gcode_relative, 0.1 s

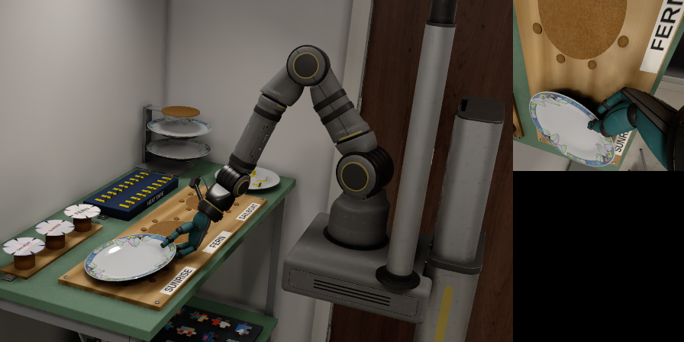R 458 166 38, 60 77 -22, -14 -17 -98, 0, tips 13 33 104, 18 44 105, 4 44 106. Base. Camera -153 1400 731, 30 -89 -34, -94 -34 8

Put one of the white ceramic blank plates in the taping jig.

G91 G1 X1.4 Y-0.5 Z-2.3 A-1.8 B1.2 C-0.1 S0.0
